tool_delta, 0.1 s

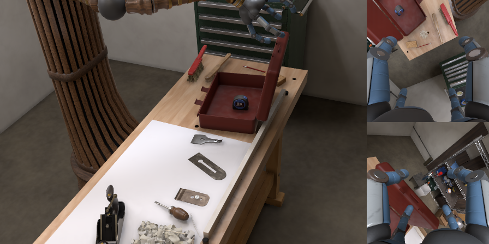R 311 786 1615, 81 59 -8, -11 0 -99, 134, tips 0 -77 179, 77 0 179, 0 77 179, -78 0 179. L 227 676 2007, 0 100 -1, -99 0 16, 195, tips 0 110 179, 110 0 179, 0 -110 179, -110 0 179. Camera 1215, -6 61 79, 100 9 0

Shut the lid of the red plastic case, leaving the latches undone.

R506504527500500500501i500500500m500500500r500500500 L500499500500500500500
